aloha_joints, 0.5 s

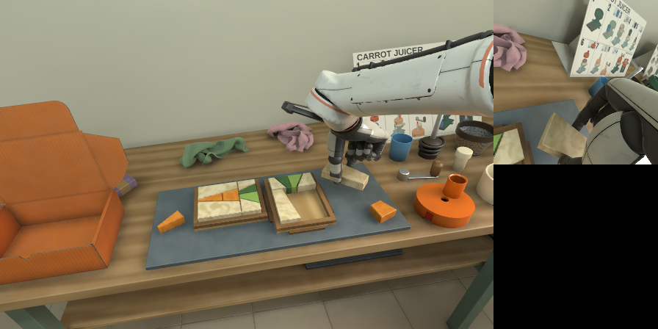R joints -26 -1 116 -59 65 69, 559 118 84, 0 0 -100, 78 -62 0, 28, tips 21 31 176, 22 98 178, 9 62 90, -14 59 80, -31 59 73. Torso joints 340. Base. Camera -57 293 571, 80 10 -59, 6 -99 -8
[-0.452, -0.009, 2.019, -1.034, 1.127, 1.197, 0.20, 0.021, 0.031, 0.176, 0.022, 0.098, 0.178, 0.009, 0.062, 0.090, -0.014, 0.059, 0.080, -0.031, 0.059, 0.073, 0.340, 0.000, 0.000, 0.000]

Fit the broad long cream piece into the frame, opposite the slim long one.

[-0.347, -0.176, 2.171, -0.600, 0.663, 0.509, 0.10, 0.022, 0.041, 0.174, 0.023, 0.089, 0.176, 0.009, 0.064, 0.090, -0.015, 0.061, 0.079, -0.031, 0.059, 0.073, 0.340, 0.000, 0.000, 0.000]
